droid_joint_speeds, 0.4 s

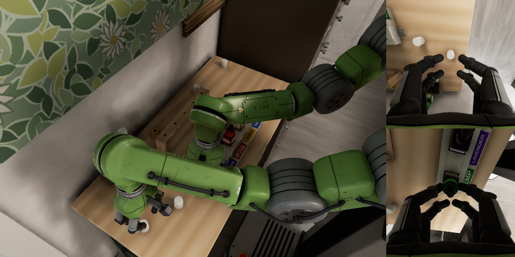R joints -51 8 31 60 137 123 -7, 373 166 88, -1 0 -100, -96 -26 1, 23, tips 18 -19 147, 18 20 146, -18 10 143, -18 -9 143. L joints 27 -17 55 70 127 139 11, 426 373 139, 0 0 -100, -1 100 0, 28, tips 18 22 147, 18 -22 147, -18 -22 147, -18 22 147. Torso joints 834. Base. Camera 208 511 763, 32 -53 -78, -84 -54 2

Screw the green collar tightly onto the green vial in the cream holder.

[0.07, 0.16, -0.25, 0.11, -0.03, 0.04, 1.99, 0.93, 0.000, 0.005, -0.001, 0.000, -0.012, -0.003, 0.000, -0.008, -0.003, 0.000, 0.010, -0.003, 0.00, 0.00, 0.00, 0.00, 0.00, 0.00, 0.00, 0.78, 0.000, 0.000, 0.000, 0.000, 0.000, 0.000, 0.000, 0.000, 0.000, 0.000, 0.000, 0.000, 0.000, 0.000, 0.000, 0.000]
